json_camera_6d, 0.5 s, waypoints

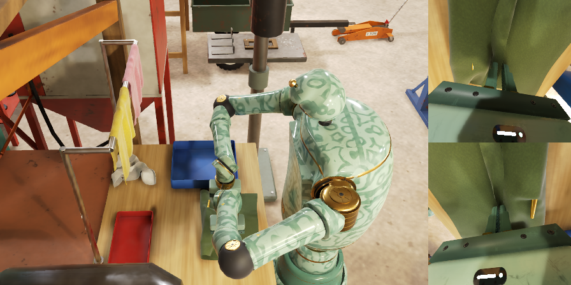R 39 235 1569, 1 75 66, -100 1 0, 4. L 44 339 1452, 1 74 67, 100 -2 0, 11. Base. Camera 1235, 0 -75 -66
{"right": {"position": [0.039, 0.235, 1.569], "rotation": [0.011, 0.663, -0.749, -1.000, 0.013, -0.003], "gripper": 0.004}, "left": {"position": [0.044, 0.339, 1.452], "rotation": [-0.013, -0.670, 0.742, 1.000, -0.017, 0.002], "gripper": 0.011}, "base": [0.000, 0.000, 0.000]}

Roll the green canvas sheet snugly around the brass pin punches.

{"right": {"position": [0.043, 0.226, 1.563], "rotation": [0.012, 0.660, -0.751, -1.000, 0.016, -0.002], "gripper": 0.014}, "left": {"position": [0.048, 0.333, 1.445], "rotation": [-0.013, -0.674, 0.738, 1.000, -0.012, 0.006], "gripper": 0.014}, "base": [0.000, 0.000, 0.000]}
